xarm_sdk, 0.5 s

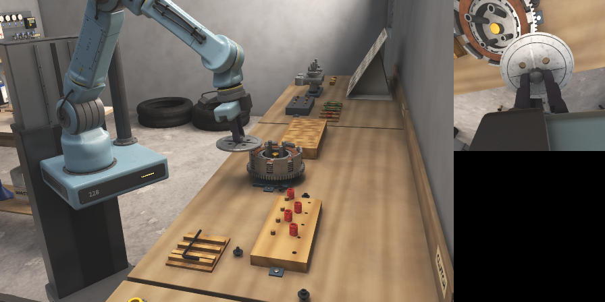R 553 211 133, 15 9 -98, 49 -87 -1, 21. Base. Camera 1305 -438 460, -73 59 -35, 64 77 -5
arm.set_servo_cartesian([552.9, 210.7, 132.7, -179.7, -10.2, 29.4])
arm.set_gripper_position(248)
base.move(0.0, 0.0, 0.0)

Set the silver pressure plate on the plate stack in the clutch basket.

arm.set_servo_cartesian([564.0, 210.0, 133.2, -179.8, -10.4, 31.7])
arm.set_gripper_position(134)
